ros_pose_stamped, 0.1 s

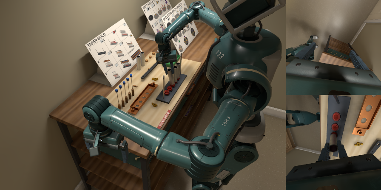R 347 -235 986, -20 -1 -98, 98 9 -20, 26. L 451 449 1108, 0 0 -100, 100 -8 0, 110. Base. Camera 202 853 1742, 21 -73 -65, -97 -23 -5
right_pose: {position: {x: 0.3466, y: -0.2349, z: 0.9859}, orientation: {x: -0.671, y: -0.735, z: 0.072, w: 0.072}}
right_gripper: {position: 0.0258}
left_pose: {position: {x: 0.4512, y: 0.4490, z: 1.1079}, orientation: {x: -0.734, y: -0.680, z: 0.000, w: 0.001}}
left_gripper: {position: 0.1100}
base: {forward: 0.0000, left: 0.0000, turn_left: 0.000}

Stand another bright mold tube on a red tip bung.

right_pose: {position: {x: 0.3410, y: -0.2362, z: 0.9860}, orientation: {x: -0.672, y: -0.736, z: 0.053, w: 0.053}}
right_gripper: {position: 0.0148}
left_pose: {position: {x: 0.4510, y: 0.4490, z: 1.1080}, orientation: {x: -0.734, y: -0.680, z: 0.000, w: 0.000}}
base: {forward: 0.0000, left: -0.0002, turn_left: 0.000}
